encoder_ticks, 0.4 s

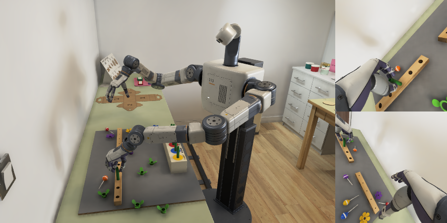R joints 11 67 18 116 67 -90 17, 470 -450 280, 0 0 -100, 100 0 0, 96, tips 15 -12 123, 21 106 124, 4 106 125, -13 107 122, -28 104 102. L joints 76 3 -87 50 75 -45 4, 694 -84 93, 1 0 -100, -71 70 -1, 19, tips 15 -30 125, 24 -64 125, 7 -63 126, -9 -40 66, -22 -39 59. Torso joints 713. Base. Camera 1101 789 806, -57 -71 -41, -78 62 1
2173,2811,2252,3363,2815,1021,2239,96,15,-12,123,21,106,124,4,106,125,-13,107,122,-28,104,102,2913,2080,1057,2617,2900,1532,2097,19,15,-30,125,24,-64,125,7,-63,126,-9,-40,66,-22,-39,59,713,0,0,2048

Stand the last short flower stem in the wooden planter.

2173,2812,2252,3363,2815,1021,2239,96,15,-12,123,21,106,124,4,106,125,-13,107,122,-28,104,102,2893,2071,1055,2596,2896,1551,2083,3,15,-38,125,24,-56,126,7,-53,126,-9,-40,66,-21,-39,59,713,0,0,2048
